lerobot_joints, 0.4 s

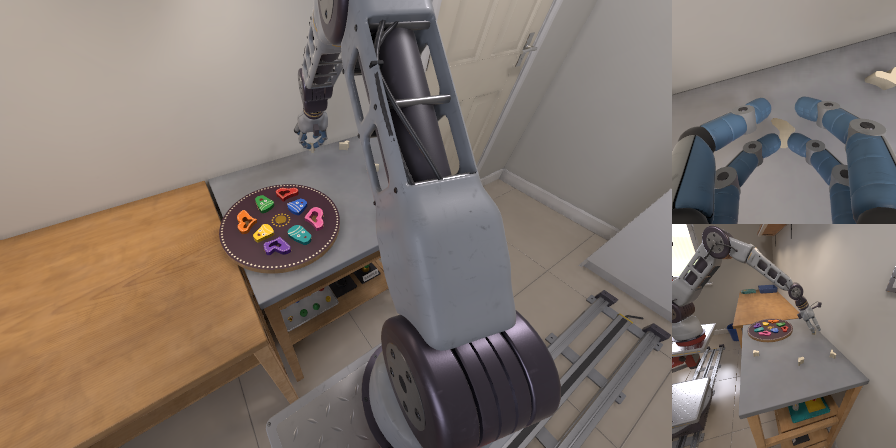R joints 15 44 83 -1 23 91, 1051 -200 91, 49 -14 -86, -26 -97 1, 19, tips 18 -18 146, 18 17 147, -18 10 147, -18 -11 147. Torso joints 344. Camera 303 149 517, 60 -36 -72, -51 -86 0
{"j1.pos": 14.8, "j2.pos": 43.8, "j3.pos": 83.3, "j4.pos": -1.0, "j5.pos": 22.5, "j6.pos": 90.8, "grip.pos": 15, "thumb_x.pos": 18.4, "thumb_y.pos": -18.0, "thumb_z.pos": 146.3, "index_x.pos": 18.4, "index_y.pos": 17.4, "index_z.pos": 146.7, "middle_x.pos": -18.4, "middle_y.pos": 10.2, "middle_z.pos": 147.1, "ring_x.pos": -18.4, "ring_y.pos": -10.9, "ring_z.pos": 147.3, "t1.pos": 344.1}

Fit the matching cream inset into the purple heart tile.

{"j1.pos": 13.6, "j2.pos": 34.3, "j3.pos": 101.7, "j4.pos": 23.0, "j5.pos": 15.5, "j6.pos": 56.7, "grip.pos": 15, "thumb_x.pos": 18.4, "thumb_y.pos": -18.2, "thumb_z.pos": 146.3, "index_x.pos": 18.4, "index_y.pos": 17.7, "index_z.pos": 146.8, "middle_x.pos": -18.4, "middle_y.pos": -0.1, "middle_z.pos": 143.2, "ring_x.pos": -18.4, "ring_y.pos": -1.7, "ring_z.pos": 143.5, "t1.pos": 344.1}
